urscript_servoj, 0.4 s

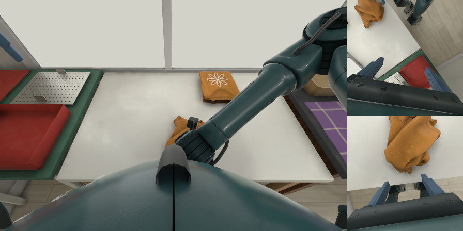R joints 96 11 -121 132 -121 73 125, 280 -30 873, 27 3 -96, 7 -100 -1, 84. L joints 5 118 21 118 -51 92 -107, 319 329 1182, 5 -8 -100, -61 78 -10, 110. Torso joints 412. Base. Head 0 52. Camera 104 0 1333, 61 0 -79, 0 -100 0
servoj([1.6693, 0.1884, -2.1060, 2.3086, -2.1147, 1.2667, 2.1867]) # right
rq_move(60) # right
servoj([0.0899, 2.0561, 0.3602, 2.0613, -0.8918, 1.6101, -1.8724]) # left
rq_move(0) # left
set_torso([0.412])
set_base([0.000, 0.000, 0.0000])
set_head([-0.0002, 0.9087])

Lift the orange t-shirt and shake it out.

servoj([0.2456, 1.9163, 0.1603, 2.0493, -0.9814, 1.6220, -1.4420]) # left
